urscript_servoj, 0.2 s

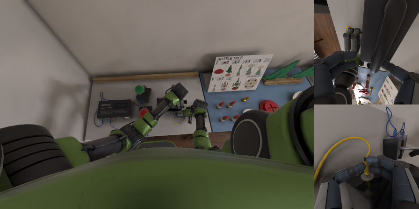R joints 16 -10 83 11 -78 -106, 349 -169 36, 1 78 -62, 7 62 78, 2, tips 0 -10 127, 12 8 131, -12 10 131. L joints -50 15 80 -16 -67 -126, 411 -195 157, -19 -19 -96, 98 -7 -18, 44, tips 0 32 130, 12 -29 130, -12 -29 131. Torso joints 784. Base. Camera 84 -5 984, 37 -3 -93, -9 -100 0
servoj([0.2848, -0.1827, 1.4412, 0.1899, -1.3539, -1.8485]) # right
rq_move(251) # right
set_thumb([0.000, -0.010, 0.127]) # right
set_index([0.012, 0.008, 0.131]) # right
set_middle([-0.012, 0.010, 0.131]) # right
servoj([-0.8777, 0.2640, 1.3894, -0.2742, -1.1740, -2.1992]) # left
rq_move(167) # left
set_thumb([0.000, 0.032, 0.130]) # left
set_index([0.012, -0.029, 0.130]) # left
set_middle([-0.012, -0.029, 0.131]) # left
set_torso([0.784])
set_base([0.000, 0.000, 0.0000])

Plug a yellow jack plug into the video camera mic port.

servoj([0.2816, -0.1628, 1.4267, 0.1915, -1.3522, -1.8423]) # right
rq_move(255) # right
set_thumb([0.000, -0.003, 0.124]) # right
set_index([0.012, 0.000, 0.127]) # right
set_middle([-0.012, 0.000, 0.126]) # right
servoj([-0.8745, 0.2669, 1.3484, -0.2482, -1.1704, -2.2003]) # left
rq_move(172) # left
set_thumb([0.000, 0.029, 0.133]) # left
set_index([0.012, -0.028, 0.130]) # left
set_torso([0.783])
set_base([0.000, 0.000, -0.0004])
